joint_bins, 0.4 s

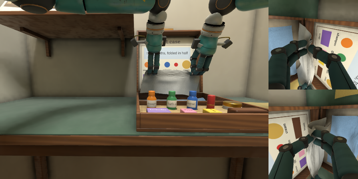R joints 115 79 -69 105 -109 75 56, 650 -254 135, 59 -2 -81, -81 0 -59, 0, tips 0 -8 143, 12 6 144, -12 7 145. L joints 129 29 -72 73 -116 86 72, 662 -73 145, 58 -2 -81, 81 0 58, 0, tips 0 -4 143, 12 -22 145, -12 -21 146. Torso joints 332. Base. Head 0 7. Camera 181 0 115, 99 0 -12, 0 -100 0

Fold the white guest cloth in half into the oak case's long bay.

126 130 128 129 129 126 128 0 128 128 128 128 128 128 128 128 128 127 127 127 128 127 128 130 0 128 128 128 128 128 128 128 128 128 128 128 128 128 128 128
